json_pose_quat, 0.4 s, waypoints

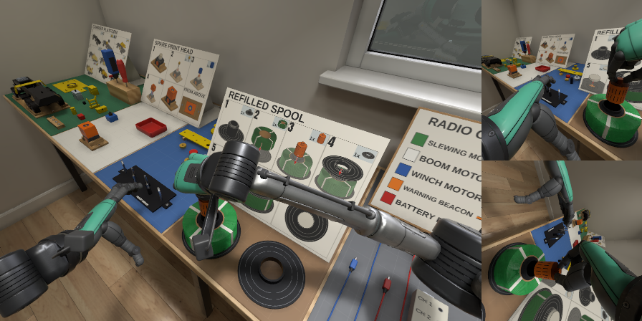R 504 39 149, 50 -23 -84, 41 91 0, 2, tips 15 35 124, 16 59 125, 7 45 65, -10 42 58, -22 41 53. L 479 179 91, 35 -56 -75, -94 -20 -29, 96, tips 15 37 106, 21 -130 107, 4 -131 108, -12 -131 104, -30 -124 85. Base. Camera 157 -6 519, 77 -6 -63, -7 -100 1
{"right": {"position": [0.504, 0.039, 0.149], "rotation": [0.277, 0.199, 0.938, -0.061], "gripper": 0.002, "thumb": [0.015, 0.035, 0.124], "index": [0.016, 0.059, 0.125], "middle": [0.007, 0.045, 0.065], "ring": [-0.010, 0.042, 0.058], "little": [-0.022, 0.041, 0.053]}, "left": {"position": [0.479, 0.179, 0.091], "rotation": [0.100, 0.697, -0.623, 0.341], "gripper": 0.096, "thumb": [0.015, 0.037, 0.106], "index": [0.021, -0.130, 0.107], "middle": [0.004, -0.131, 0.108], "ring": [-0.012, -0.131, 0.104], "little": [-0.030, -0.124, 0.085]}, "base": [0.000, 0.000, 0.000]}

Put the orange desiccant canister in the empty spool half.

{"right": {"position": [0.505, 0.039, 0.137], "gripper": 0.000, "thumb": [0.015, 0.040, 0.123], "index": [0.016, 0.054, 0.124], "middle": [0.007, 0.044, 0.065], "little": [-0.021, 0.041, 0.053]}, "left": {"thumb": [0.015, 0.037, 0.105], "middle": [0.004, -0.131, 0.107], "ring": [-0.013, -0.132, 0.104], "little": [-0.030, -0.126, 0.084]}}
